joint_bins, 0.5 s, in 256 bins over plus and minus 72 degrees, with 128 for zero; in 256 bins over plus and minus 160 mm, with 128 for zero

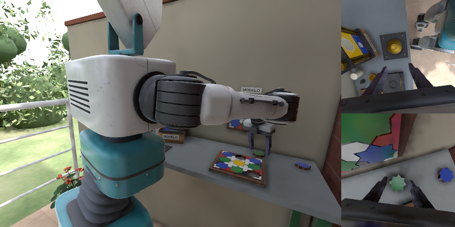R joints 84 22 -93 53 -105 69 -136, 692 -209 31, 33 -5 -94, -14 -99 0, 71. L joints 102 71 -77 135 110 -104 -5, 298 267 190, 0 0 -100, -95 -30 0, 70. Torso joints 378. Base. Camera -179 -454 390, 67 71 -22, 73 -69 2

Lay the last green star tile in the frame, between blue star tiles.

127 128 128 127 128 127 128 62 128 128 128 128 128 128 128 139 128 128 128 128
